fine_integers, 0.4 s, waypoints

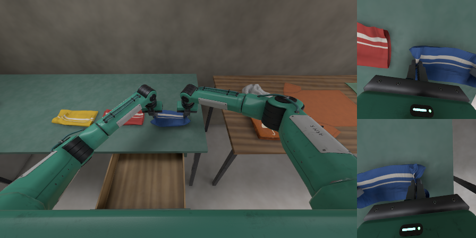R 699 -44 851, 18 5 -98, 0 -100 -5, 4. L 700 139 852, 18 -5 -98, -2 -100 5, 6. Base. Head 0 50. Camera 131 0 1504, 64 0 -77, 0 -100 0
69945,-4366,85130,-30834,51,-2783,378,70001,13907,85180,30773,-302,2874,624,0,0,0,-13,8728

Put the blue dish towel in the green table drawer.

66833,-2891,88797,-30875,109,-2837,71,66838,15352,88717,30760,-366,2881,694,-67,-36,0,-12,8745
